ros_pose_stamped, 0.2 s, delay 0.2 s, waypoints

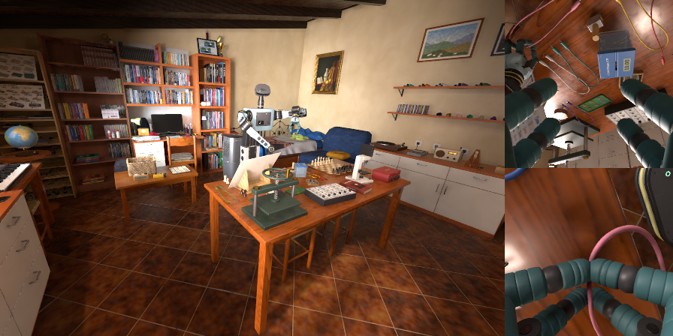R 445 -155 782, 0 0 -100, -90 43 0, 0, tips 19 -4 110, 19 7 110, -19 7 129, -19 -6 129. L 437 138 1146, 32 -30 -90, 68 73 0, 48, tips 19 32 131, 19 -32 131, -19 -32 131, -19 32 131. Base. Camera 1893 -1390 1457, -77 55 -33, 57 82 4
right_pose: {position: {x: 0.4455, y: -0.1549, z: 0.7817}, orientation: {x: -0.534, y: 0.845, z: 0.000, w: 0.001}}
right_gripper: {position: 0.0000}
right_thumb: {thumb_x: 0.0186, thumb_y: -0.0043, thumb_z: 0.1097}
right_index: {index_x: 0.0186, index_y: 0.0068, index_z: 0.1095}
right_middle: {middle_x: -0.0186, middle_y: 0.0066, middle_z: 0.1292}
right_ring: {ring_x: -0.0186, ring_y: -0.0065, ring_z: 0.1293}
left_pose: {position: {x: 0.4372, y: 0.1383, z: 1.1464}, orientation: {x: 0.357, y: 0.906, z: -0.084, w: 0.210}}
left_gripper: {position: 0.0480}
left_thumb: {thumb_x: 0.0186, thumb_y: 0.0322, thumb_z: 0.1313}
left_index: {index_x: 0.0186, index_y: -0.0321, index_z: 0.1313}
left_middle: {middle_x: -0.0186, middle_y: -0.0320, middle_z: 0.1313}
left_ring: {ring_x: -0.0186, ring_y: 0.0321, ring_z: 0.1313}
base: {forward: 0.0000, left: 0.0000, turn_left: 0.000}

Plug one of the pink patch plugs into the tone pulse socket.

right_pose: {position: {x: 0.4478, y: -0.1320, z: 0.8353}, orientation: {x: -0.531, y: 0.848, z: -0.002, w: 0.000}}
right_thumb: {thumb_x: 0.0186, thumb_y: 0.0098, thumb_z: 0.0975}
right_index: {index_x: 0.0186, index_y: -0.0146, index_z: 0.0875}
right_middle: {middle_x: -0.0186, middle_y: 0.0027, middle_z: 0.1277}
right_ring: {ring_x: -0.0186, ring_y: -0.0027, ring_z: 0.1278}
left_pose: {position: {x: 0.4371, y: 0.1377, z: 1.1461}, orientation: {x: 0.357, y: 0.906, z: -0.083, w: 0.210}}
left_gripper: {position: 0.0487}
left_thumb: {thumb_x: 0.0186, thumb_y: 0.0329, thumb_z: 0.1314}
left_index: {index_x: 0.0186, index_y: -0.0319, index_z: 0.1314}
left_middle: {middle_x: -0.0186, middle_y: -0.0319, middle_z: 0.1314}
left_ring: {ring_x: -0.0186, ring_y: 0.0320, ring_z: 0.1314}
